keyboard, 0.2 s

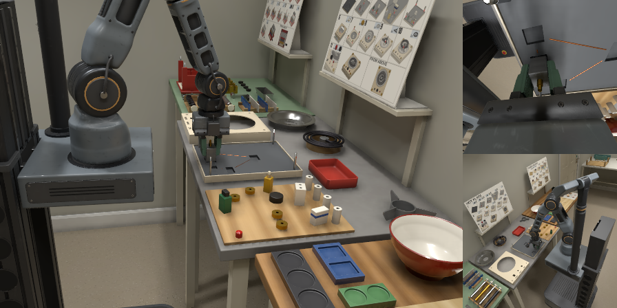R -39 449 1069, 0 100 0, 98 0 22, 28. Base. Camera 501, 2 40 92, 100 -5 0

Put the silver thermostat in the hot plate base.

> f5 x28
